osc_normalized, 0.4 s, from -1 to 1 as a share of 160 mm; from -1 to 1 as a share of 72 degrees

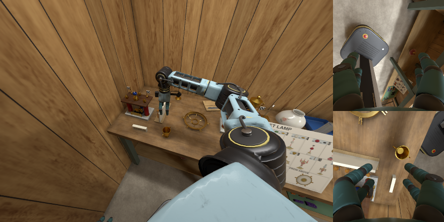R 489 -380 977, 0 0 -100, -69 73 0, 61, tips 19 -39 131, 19 39 131, -19 39 131, -19 -39 131. L 239 171 787, 11 -37 -92, 67 -65 34, 112, tips 19 66 131, 19 -66 131, -19 -66 131, -19 66 131. Base. Head -42 45. Camera 112 -56 1453, 53 -47 -71, -67 -74 0

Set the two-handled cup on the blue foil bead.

[-0.153, 0.096, -0.347, 0.003, 0.004, 0.399, -0.10, 0.000, 0.000, 0.000, 0.000, 0.000, 0.000, 0.000, 0.000, 0.000, 0.000, 0.000, 0.000, 0.000, 0.000, 0.000, 0.000, 0.000, 0.000, -1.00, 0.000, 0.000, 0.000, 0.000, 0.000, 0.000, 0.000, 0.000, 0.000, 0.000, 0.000, 0.000, 0.000, 0.000, 0.000, 0.000, 0.000]
